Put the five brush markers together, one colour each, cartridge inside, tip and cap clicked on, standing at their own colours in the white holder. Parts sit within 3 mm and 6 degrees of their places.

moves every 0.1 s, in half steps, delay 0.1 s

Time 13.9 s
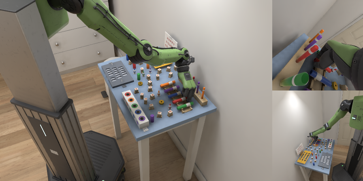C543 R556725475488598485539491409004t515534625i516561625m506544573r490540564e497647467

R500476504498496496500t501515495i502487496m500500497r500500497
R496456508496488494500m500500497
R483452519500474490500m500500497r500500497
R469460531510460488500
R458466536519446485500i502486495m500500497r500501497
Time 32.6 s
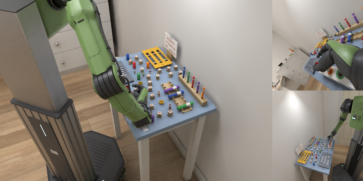C543 R484700467434519573575502567017t515524624i515570625m506543574r490540566e472629399

B490500464
R498500496 B486501448
B484501442
R498500496 B485501447
B489500462
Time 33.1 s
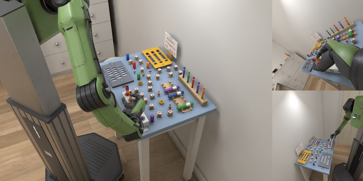C543 R481700449446519582584502555017t515524624i515570625m506543574r490540566e461629385

B495500482
hold
R504500506
hold
hold
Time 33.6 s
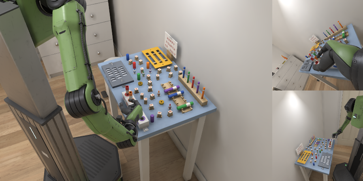C543 R480700444450519585586502551017t515524624i515570625m506543574r490540566e454629378

hold
R525514515488502502500
R557528532474506505500
R582536545462510506500
R592540550454514506500
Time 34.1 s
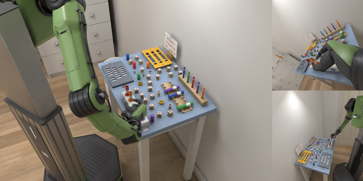C543 R487704448452527583587509548017t515524624i515570625m506543574r490540566e457629379

R594538550450520502500
R594534548450526500500
R590528544452532496500
R585522537454536494500
R577514531456538490500
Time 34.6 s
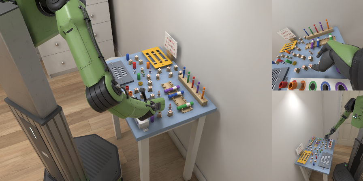C543 R511713459468560573595524521017t515524624i515570625m506543574r490540566e470625381

R571510527458542488500
R567506523460544488500
R563506521460546490500
R563504519458548492500
R565504517458550498500
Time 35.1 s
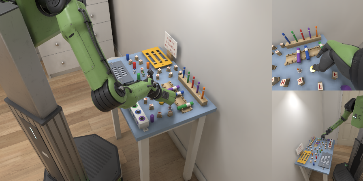C543 R529716465499585553596515477017t515524624i515570625m506543574r490540566e472633389

R574502513454554506500
R580500507453556516500
R580498505455558524500
R578496499459558532500
R568498493469552535500
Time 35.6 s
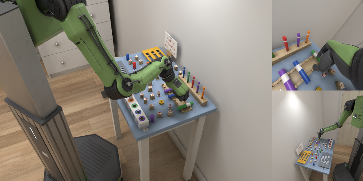C543 R548717467505599515573507432017t515524624i515570625m506543574r490540566e477651418

R557500488477546533500
R545504482485540529500
R535508481493532524500
R523516485497522516500
R508524490502512508500
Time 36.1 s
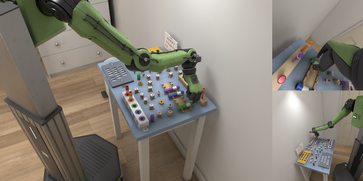C543 R560718465482598502542510410017t515524624i515570625m506543574r490540566e495645450

R500528494504504504500
R498524496
R500514498
hold
R500502500500500500500
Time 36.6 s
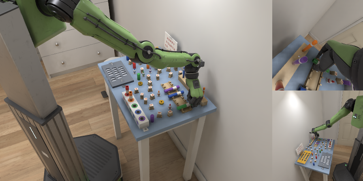C543 R560724464479598505539513409017t515524624i515570625m506543574r490540566e499640457

hold
hold
R502506502502500500500t500505500i500494500
R502510502
R502508502502498500500t500505500i500494500
Rt500505500i501494500
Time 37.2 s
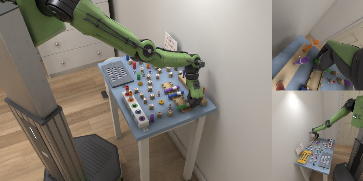C543 R560725464478597506539515409012t515528624i515566626m506543574r490540566e500639459

R500500500500500500500t500504500i501494500
Rt500504500i501494500
Rt500503499i500496499
Rt501509497i501491497m500500498r500501498
Rt501514495i502486494m500500497r500500497
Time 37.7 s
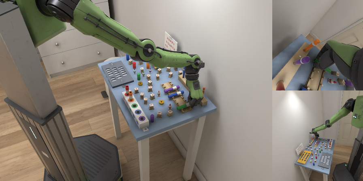C543 R561725464478597507539515409006t515531625i516561626m506543574r490540566e500639459

R500496500t501515495m500500497r500500497
R500482500496500498500t501515495i502486495m500500497r500500497
R498466502494496496500m500500497r500500497
R492460506494486490500m500500497r500500497
R486462507497476486500m500500497r500500497
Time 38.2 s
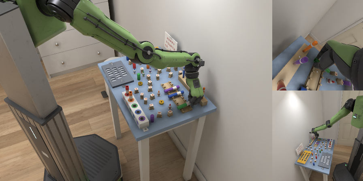C543 R561722464480598504540512409004t515533624i516560625m506544570r490540561e498641456

R476466509501468480500
R470468511505460476500t502514496m500500497r500501497
R462470510511452472500
R456470508517446467500m500500497
R448472506523440465500t501514496m500500497r500501499
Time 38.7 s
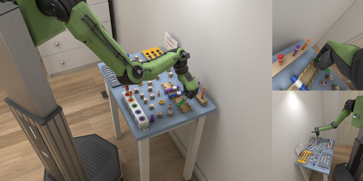C543 R555713466497600503567504426004t515533624i516560625m507544566r490541557e486650432

R442474504531434467500
R438478503539430476500
R440482502541432486500
R444484502540438500500
R448486504538442510500
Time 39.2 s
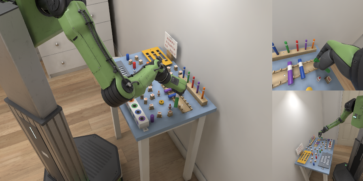C543 R542706467511593534597499474004t515533624i516560625m507544563r490542556e479636395

R450488502535444517500
R450490500535448521500
R448490496537452524500
R442490492539458522500
R431488485545462520500
